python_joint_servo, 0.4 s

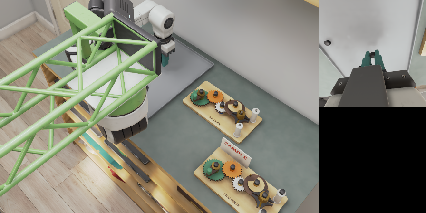R joints -77 75 88 83 -75 -90 -3, 772 285 880, 0 0 -100, -3 -100 0, 15. Torso joints 405. Base. Camera 50 -431 1916, 42 43 -80, 70 -71 -2
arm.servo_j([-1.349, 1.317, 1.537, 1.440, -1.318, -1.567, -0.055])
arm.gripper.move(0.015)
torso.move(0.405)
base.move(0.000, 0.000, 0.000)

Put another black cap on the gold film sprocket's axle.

arm.servo_j([-1.270, 1.323, 1.523, 1.640, -1.332, -1.632, -0.324])
arm.gripper.move(0.000)
